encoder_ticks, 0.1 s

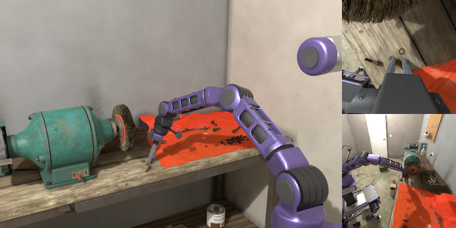R joints 51 56 25 61 -8 52 -45, 609 -383 894, 34 6 -94, 18 -98 0, 19. Torso joints 75. Camera 110 913 1532, 28 -91 -30, -96 -29 -1
2624,2689,2337,2742,1962,2639,1537,19,75

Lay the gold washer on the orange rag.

2625,2679,2338,2740,1963,2651,1538,15,75
